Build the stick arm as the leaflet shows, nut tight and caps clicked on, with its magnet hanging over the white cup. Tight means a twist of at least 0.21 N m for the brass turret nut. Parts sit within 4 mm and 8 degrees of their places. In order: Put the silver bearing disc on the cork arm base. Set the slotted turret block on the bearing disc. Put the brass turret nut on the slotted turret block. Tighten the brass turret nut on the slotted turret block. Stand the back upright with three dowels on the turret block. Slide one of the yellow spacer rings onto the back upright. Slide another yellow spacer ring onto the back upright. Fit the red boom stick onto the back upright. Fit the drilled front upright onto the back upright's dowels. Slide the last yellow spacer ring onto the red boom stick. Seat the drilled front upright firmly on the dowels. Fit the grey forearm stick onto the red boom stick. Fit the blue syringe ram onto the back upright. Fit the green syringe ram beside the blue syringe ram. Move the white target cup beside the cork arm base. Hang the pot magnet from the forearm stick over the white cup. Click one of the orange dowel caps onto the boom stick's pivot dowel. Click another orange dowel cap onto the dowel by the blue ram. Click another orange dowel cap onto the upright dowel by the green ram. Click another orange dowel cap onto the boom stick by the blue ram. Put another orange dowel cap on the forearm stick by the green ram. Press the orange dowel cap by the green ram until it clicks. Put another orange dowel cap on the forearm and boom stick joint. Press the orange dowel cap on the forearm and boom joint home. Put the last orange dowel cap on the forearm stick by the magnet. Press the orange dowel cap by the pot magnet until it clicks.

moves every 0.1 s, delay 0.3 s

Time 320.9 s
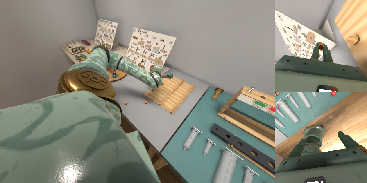C546 R573557203500600500541500409110e586523135 L534596395530527592489596475013e454552360 E566546

L437493497516503522500e471471485
L438493496515504523500
L438491495514504524500
L438490494513505526500
L439489494511506528500
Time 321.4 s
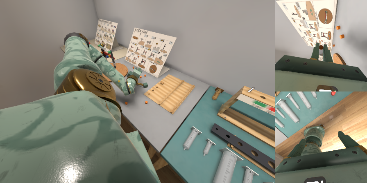C546 R573557203500600500541500409110e586523135 L500593394530508595454589507013e435537354 E566546

L440489495510506530500
L442490498508507531500
L445491503506508532500
L451494512506508533500
L455498520505509533500
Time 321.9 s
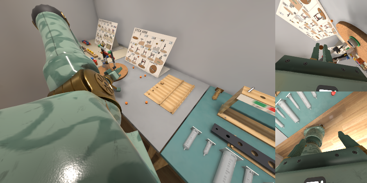C546 R573557203500600500541500409110e586523135 L467588390538503593420552531013e429516345 E566546

L460505529503510532500e517499509
L464512535502510531500
L468516538502510530500
L472518539502510528500
L478516536502508524500
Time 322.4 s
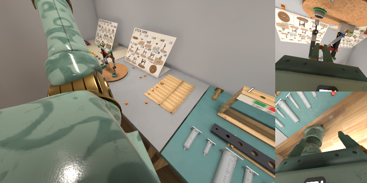C546 R573557203500600500541500409110e586523135 L441586398547520586413495549013e438507346 E566546

L483513530502506519500
L488508521502504513500
L493505513501502508500
L497502506
hold
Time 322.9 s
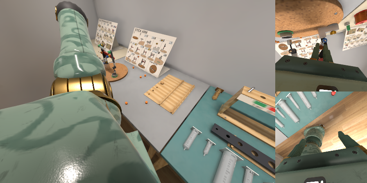C546 R573557203500600500541500409110e586523135 L428595417548540578435456562013e443518353 E566546

hold
L500500500
hold
hold
hold
hold
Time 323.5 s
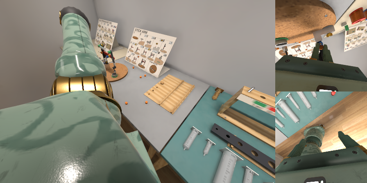C546 R573557203500600500541500409110e586523135 L426596421546543578440451563013e444520354 E566546

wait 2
L499501500
L499502501
L500503502500501500500
L500504503
L499504503
L499504502
L500503502500501500500
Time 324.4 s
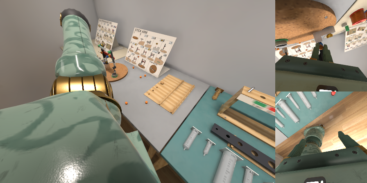C546 R573557203500600500541500409110e586523135 L426597422547543577440451564013e443521355 E566546

L502501503
L503500503
L503499503
L503499503
L504499503
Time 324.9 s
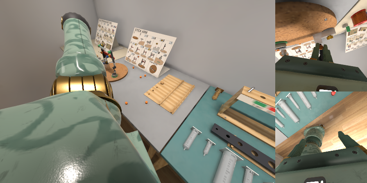C546 R573557203500600500541500409110e586523135 L427599423548543577441451564013e443523355 E566546

L503500503
L502500502
L503499502499500501500
L504499504
L504499504
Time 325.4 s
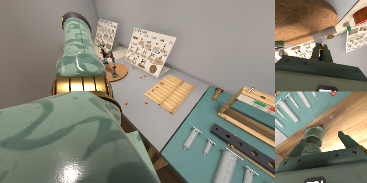C546 R573557203500600500541500409110e586523135 L428599425548543577441451564013e443523355 E566546

hold
hold
L501500501501500499500
L498500498501500499510
L498500498501500499509
hold
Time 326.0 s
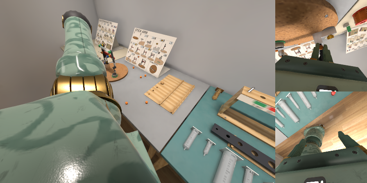C546 R573557203500600500541500409110e586523135 L429599425547545576441451565013e444522355 E566546

hold
hold
hold
hold
hold
L498499498
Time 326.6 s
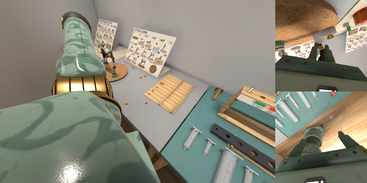C546 R573557203500600500541500409110e586523135 L428599425547543577441451564022e443523355 E566546

L496499495
L494499493
L494499491500499499500
L496500493501495497500
L497499495501491496500
L499498495501489495500
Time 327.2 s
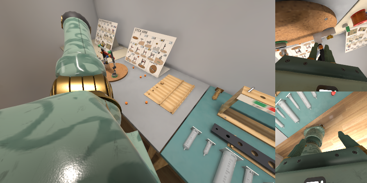C546 R573557203500600500541500409110e586523135 L426599423547543577441451564022e443523355 E566546

L500498495501488494508
L502497495501487493500
L503496494501485493500
L504495492501483492500
L505494490500480490500
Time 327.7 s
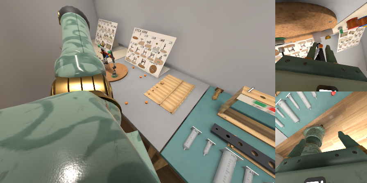C546 R573557203500600500541500409110e586523135 L425598419536538585426456551030e443519354 E566546

L505494486499476489500
L506496483498474488500e516481497
L506499479497472486500e525484501
L507502477496470485500e520484498
L508505474496469484500
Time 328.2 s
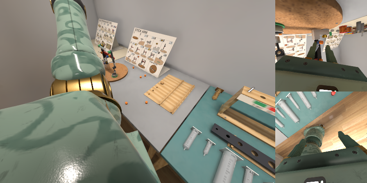C546 R573557203500600500541500409110e586523135 L428596414507534594405472517030e445510351 E566546

L508507471496470484500
L509508471497470483500
L511508472498470483500
L515508474499470482500
L521507477500471481500
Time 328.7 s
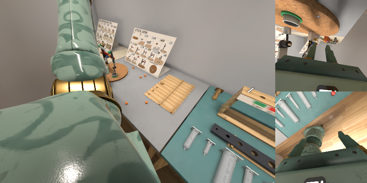C546 R573557203500600500541500409110e586523135 L432598399468545583407500464030e453502349 E566546

L527506479501471480500e498498498
L532506479502471480500e497499499
L536505477502472480500
L540505475502472479500
L543503472501471479500
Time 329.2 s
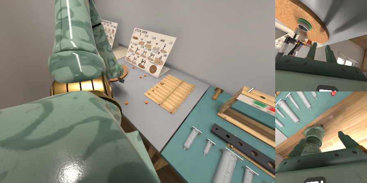C546 R573557203500600500541500409110e586523135 L444602385447562558445527421030e454499348 E566546

L545502469500471479500
L547501467499471480500
L549501466498471481500
L551500466497470481500
L551499466496469482500
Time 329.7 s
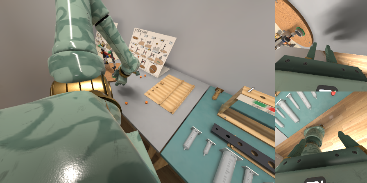C546 R573557203500600500541500409110e586523135 L467604369451582530505538408030e456498347 E566546

L551498467494469483500
L551498469494469484500
L548500472493469487500
L542502475492471489500
L533505480492475492500
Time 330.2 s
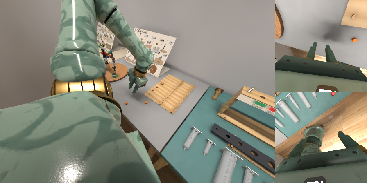C546 R573557203500600500541500409110e586523135 L494603350471596501564520425030e460498349 E566546

L522506485493481495500
L513505490494486497500
L507504494496491499500
hold
L501501500
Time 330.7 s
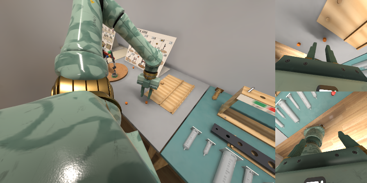C546 R573557203500600500541500409110e586523135 L512605338489597479591502459030e464503352 E566546

hold
hold
L499499500500499500500
hold
hold
hold
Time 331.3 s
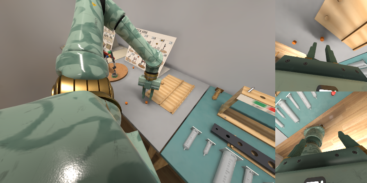C546 R573557203500600500541500409110e586523135 L513606337490597476593500464030e464505353 E566546

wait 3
L500509499
L500518499e509510506
L500519499e508510506
L500515499e505509505
L499510500e503507503
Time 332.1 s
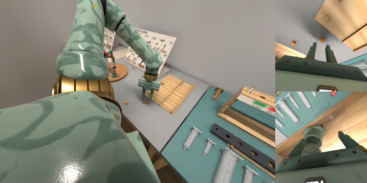C546 R573557203500600500541500409110e586523135 L513609337490597476594501465030e465506354 E566546

L500507500e503505502
L500505500e501504502
L500504500e503501501
hold
hold
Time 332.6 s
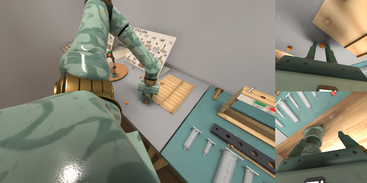C546 R573557203500600500541500409110e586523135 L513615336490596476594500465030e468511356 E566546

hold
L499500500499500500470
hold
hold
hold
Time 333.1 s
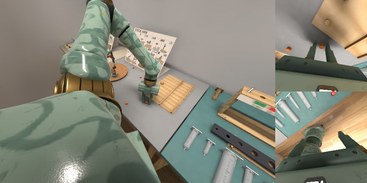C546 R573557203500600500541500409110e586523135 L513616336491596476594500465028e469511357 E566546

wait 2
L500496500
L500491500
L499486501501500500500
L496483503502501501500
L489484512507504504500
L481486522513507507500
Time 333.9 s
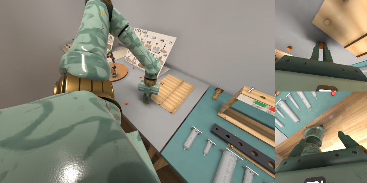C546 R573557203500600500541500409110e586523135 L513614337491596475594500465013e468510356 E566546

L468487533518509512500e512469482
L455488540521510516500e509473483
L447491544522509518500e499487491
L444495544521508519500e495497498
L443496543520508519500e502498499
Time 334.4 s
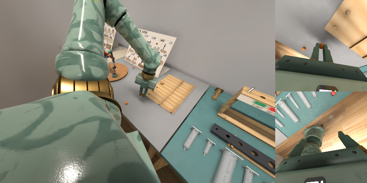C546 R573557203500600500541500409110e586523135 L505607346480598494589516458013e468499350 E566546

L443494542520508519500e506499500
L442491541520508519500e499505503
L442490540520509518500e498507505
L442489538521512518500e503510507
L443487536521514518500e504514510
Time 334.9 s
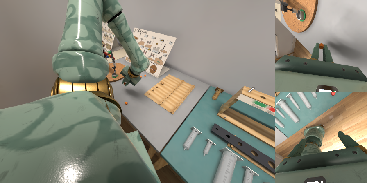C546 R573557203500600500541500409110e586523135 L475603370451581534570559460013e467496348 E566546

L447484535522517517500e501516511
L452480535522521515500e496520511
L461477535522525512500
L469474536521528510500
L473473534519529508500
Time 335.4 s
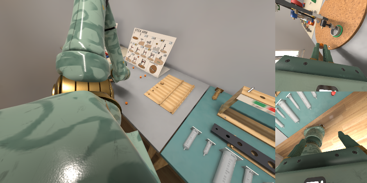C546 R573557203500600500541500409110e586523135 L445597390443543570539589477013e466502352 E566546

L475472532516531507500
L478471530513533507500
L482470527509533507500
L487471523505532507500
L493474520502530507500
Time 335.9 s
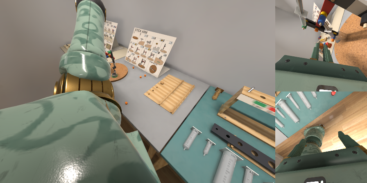C546 R573557203500600500541500409110e586523135 L428583410484503599516599499013e460513356 E566546

L499479515499525506500
L504483511498519505500
L505488507499513504500
L504492504499508502500
L502497501499504501500
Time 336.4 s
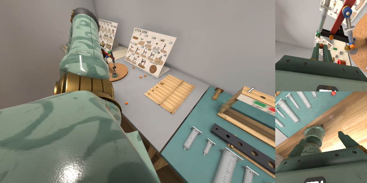C546 R573557203500600500541500409110e586523135 L422568422539496592505600502013e451521357 E566546

L500499500
hold
hold
hold
hold
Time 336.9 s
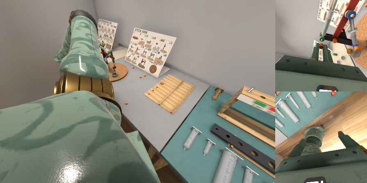C546 R573557203500600500541500409110e586523135 L424565424552500585501600499013e450522357 E566546

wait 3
L501499499
L502499499
L503499498
L504499498
L504499498500501500500
L504499498
L503499499
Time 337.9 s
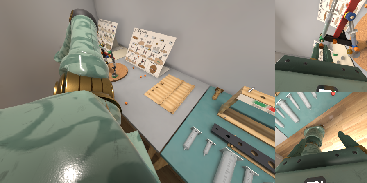C546 R573557203500600500541500409110e586523135 L425564424552500585501600499013e450521357 E566546

L503499501
L504500503
L504500504
L503500503
L503499503
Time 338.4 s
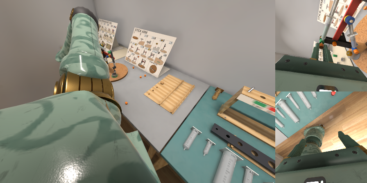C546 R573557203500600500541500409110e586523135 L427564424553500585501600499013e451520357 E566546

L503499503
L503499503
L502499502499500501500
L502499502
L503499503
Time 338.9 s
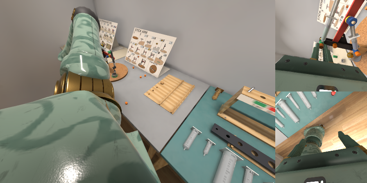C546 R573557203500600500541500409110e586523135 L429564426553500585501600499013e453520357 E566546

L504499503
L503499503500500501500
hold
hold
L504500503
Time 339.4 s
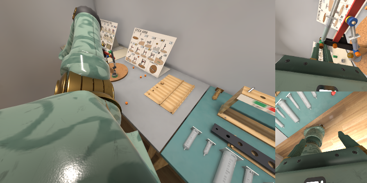C546 R573557203500600500541500409110e586523135 L430564426552502585500600498013e454520358 E566546

L504500504
L504500504
hold
hold
L501499501500501499500
L499500499501501498500
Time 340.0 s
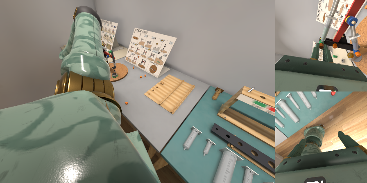C546 R573557203500600500541500409110e586523135 L430564427552502585499600498013e455520358 E566546

L498500497
L497500496501500499510
L498499497501500499508
hold
hold
L499500500
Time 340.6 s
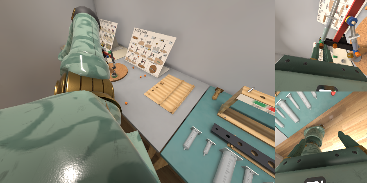C546 R573557203500600500541500409110e586523135 L429564425552500585501600499019e453520357 E566546

hold
hold
hold
L498500498
L495500495
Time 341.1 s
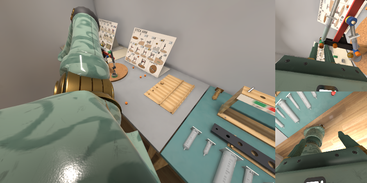C546 R573557203500600500541500409110e586523135 L429564425553499585501600500021e452520357 E566546

L492500492
L491500491
L492500494500496497500
L493499496501492495500
L493499496502490493500
L493500496502488492508e505496500
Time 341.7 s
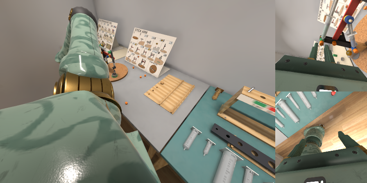C546 R573557203500600500541500409110e586523135 L426564422552499585501600500021e450520357 E566546

L493499495501487491500
L494499494501486490500
L495499493502485489500
L496499492502484488500
L497500489502482486500
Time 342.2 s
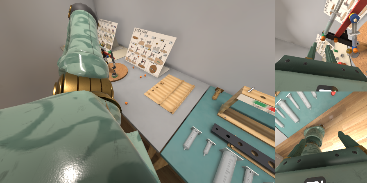C546 R573557203500600500541500409110e586523135 L422564420534492594515599503029e452517356 E566546

L498500487501480484500
L499500484501478481500
L500500480501476480500
L502501476501475479500
L504502474501475477500e502477487
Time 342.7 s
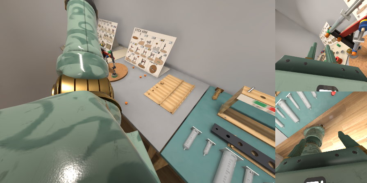C546 R573557203500600500541500409110e586523135 L420564415499485599536592514029e454509354 E566546

L504503474501475477500
L505504473501474477500
L506505474502475476500
L507505475504475476500
L508507475504475477500
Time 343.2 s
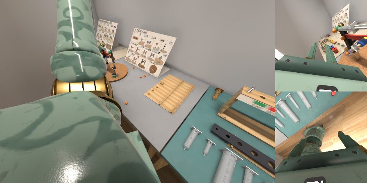C546 R573557203500600500541500409110e586523135 L422566402450495586558572538029e455497347 E566546

L512511474504475477500
L516513472505474477500
L520514469505474477500
L524515467506474477500e500496496
L527516465507473478500e492501498
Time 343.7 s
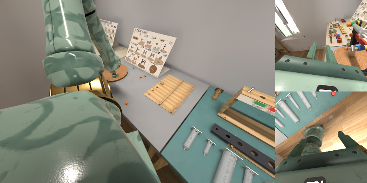C546 R573557203500600500541500409110e586523135 L426569388421518559560545566029e453490341 E566546

L530516464507472479500e495502500
L534517464508472480500e496503502
L537520464508471482500e497507506
L539523464508471483500e501509508
L543528463508470483500e504511511
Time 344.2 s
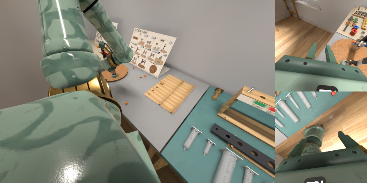C546 R573557203500600500541500409110e586523135 L441578368417552518529513595029e452489339 E566546

L546532463506469484500
L545533466505470485500
L542533470505471487500
L536528475503475490500
L528521482502480492500
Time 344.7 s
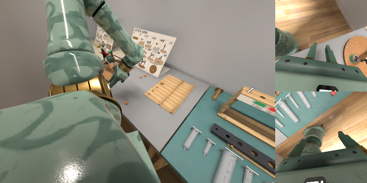C546 R573557203500600500541500409110e586523135 L463592348436576487477497597029e454494344 E566546

L518515489501485494500
L511510494501491497500
L505505497500495498500
L501501499500498499500
hold
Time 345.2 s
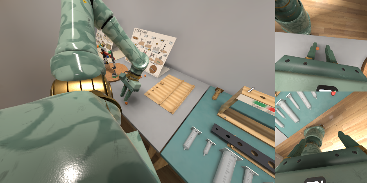C546 R573557203500600500541500409110e586523135 L480605336459586470440499580029e456503351 E566546

hold
hold
L500500500
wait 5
L500508501
L500516501
L500517501
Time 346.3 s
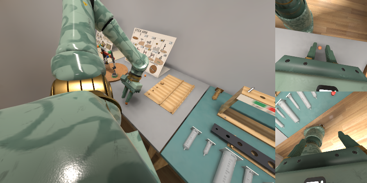C546 R573557203500600500541500409110e586523135 L482606335461587468437500577029e456504351 E566546

L500514500
L500510499
L500508500
L500506500
L500504500
